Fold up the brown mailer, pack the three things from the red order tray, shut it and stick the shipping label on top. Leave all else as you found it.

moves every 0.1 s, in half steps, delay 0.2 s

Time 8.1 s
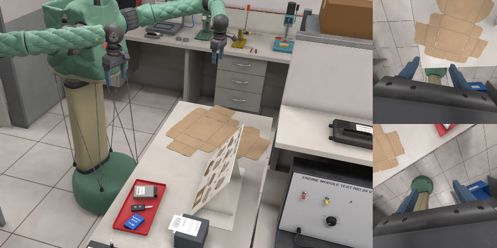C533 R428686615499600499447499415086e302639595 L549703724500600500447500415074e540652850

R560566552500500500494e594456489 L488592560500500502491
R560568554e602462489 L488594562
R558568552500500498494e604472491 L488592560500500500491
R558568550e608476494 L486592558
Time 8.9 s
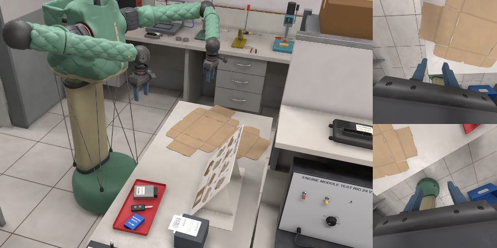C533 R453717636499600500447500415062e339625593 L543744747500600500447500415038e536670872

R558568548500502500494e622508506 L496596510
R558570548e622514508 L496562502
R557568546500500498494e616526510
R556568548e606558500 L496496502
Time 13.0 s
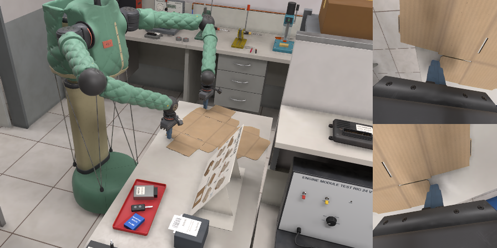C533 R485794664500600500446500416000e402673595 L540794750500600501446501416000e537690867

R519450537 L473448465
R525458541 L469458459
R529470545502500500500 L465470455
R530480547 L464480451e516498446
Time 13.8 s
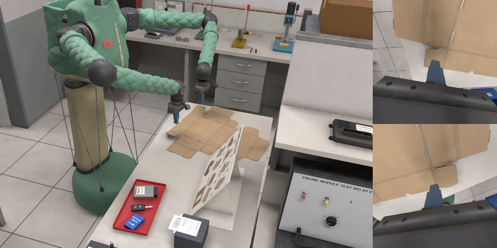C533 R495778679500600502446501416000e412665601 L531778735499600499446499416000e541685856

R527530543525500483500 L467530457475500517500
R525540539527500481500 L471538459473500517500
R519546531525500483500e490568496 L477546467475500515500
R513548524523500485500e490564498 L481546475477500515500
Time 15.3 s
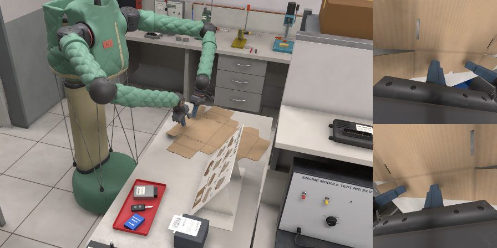C533 R505792696520593532450538422000e411687600 L520792719480593469450463422000e539700856

R496498500 L496496500
hold
R496492498500500502500 L498490500
R496458490492500506500 L504458504508500494500
R499426478482500511500 L516426507516500487500
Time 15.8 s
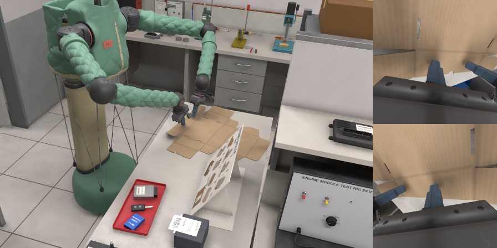C533 R505792696520593532450538422000e411686600 L520792719480593469450463422000e539700856

R518436455482500511500e526442513 L546436498518500487500e515456462
R536466429484500511500 L580466489516500489500e514472452
R545490409486500510500 L600490489514500490500e512482454
R539500401488500510500 L602498497514500492500
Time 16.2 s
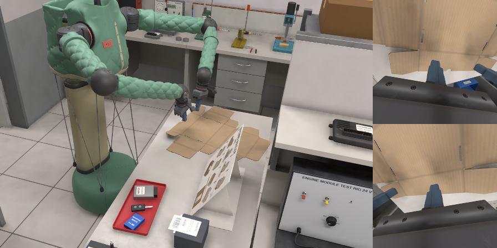C533 R508781689514597522448525419000e413677600 L528781720487597479447475419000e541693853

R527504397488500508500 L604502509514500490500
R517504395488500508500 L601504519512500490500
R514506392486500508500e508504504 L601504525512500490500
R513506394486500508500e512502506 L601504525512500490500e505498470
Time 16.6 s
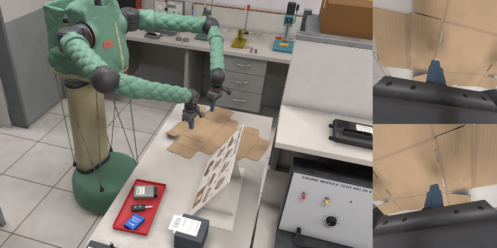C533 R517782668507599512447514417000e414673601 L551782720492599489446487417000e542689848

R517508397488500508500e516506507 L601508521510500490500e507498458
R521516399490500506500 L602512513510500490500
R539528411492500504500 L596526495
R548538430 L579536479504500496500
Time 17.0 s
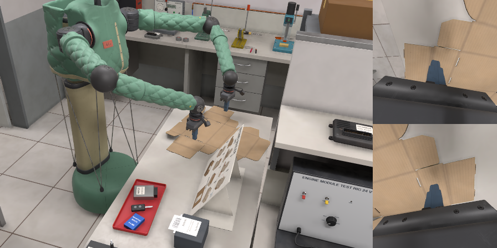C533 R521784645501600503446504416000e413672601 L573784726498600497446497416000e543687845

R533526459e539534523 L549526482
R510508488e524520515
Re518512511 L494496500
hold
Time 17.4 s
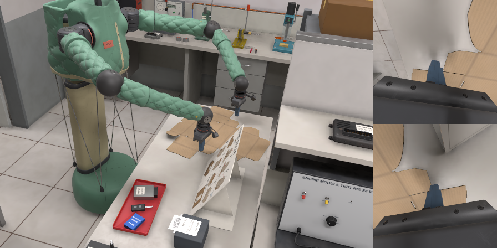C533 R529791633499600501446501416000e418678603 L588790723500600501446500416000e544691836

hold
R498500498
R500504496 L500500496
hold
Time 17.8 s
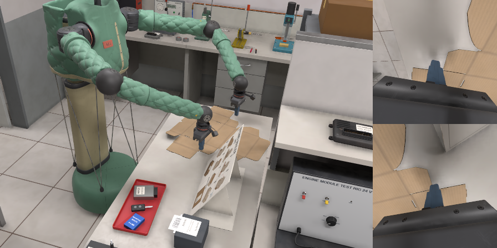C533 R529790633500600501446501416000e418677603 L587789724501600500446500416000e544691836

hold
L496496500
hold
hold
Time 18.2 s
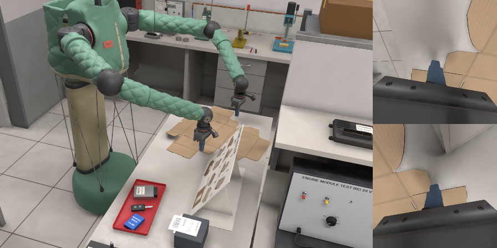C533 R529791633500600501446501416000e418677604 L587790723500600500446500416000e544691836

R500498486500496500500 L488496494500496500500
R503500474500494500500 L480500487500492500500
R501512480500496500500 L484510487
R500524492 L492522492e499518470
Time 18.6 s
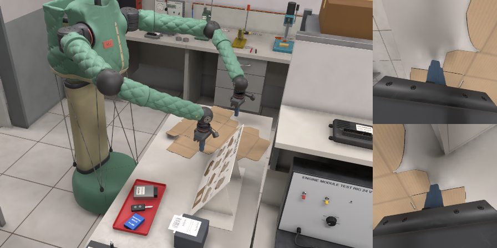C533 R530790631500600501448501415000e418678604 L586790722500600500447500415000e544691835

R500524504 L494522496e499520470
R502518508 L494516494e499518470
R504506512 L492508492e499518470
R506496514 L488496488e501510466
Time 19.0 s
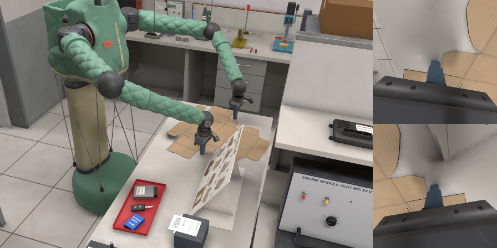C533 R530795630500600501449501414000e419681604 L584795720500600500449500414000e544693833

R508476514 L488474488
R506452510e518486511 L490452486
R509438520 L485438477
R513442530 L477440471
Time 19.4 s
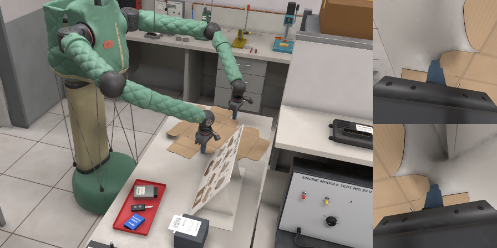C533 R532793632499600500448500414000e420681605 L584793719501600501449501414000e544692832

R519450539 L471450465
R523460543 L469460457
R528470547 L468472451
R530482551e545510532 L466482449498500502500
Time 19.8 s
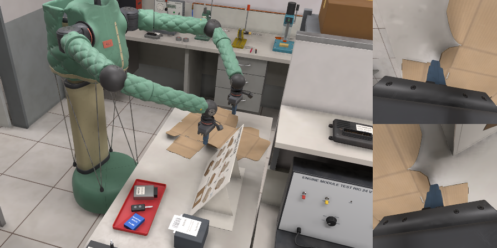C533 R535781637500600500448500414000e422674606 L580781713501600501449501414000e545687830

R532494553506498496500e541518529 L464494447494500504500
R532502555510500492500e533530523 L464506447490500508500e497524458
R530508553518500489500e518544513 L464518449482502511500e497532466
R530516551525500483500e512554508 L464528447475502515500
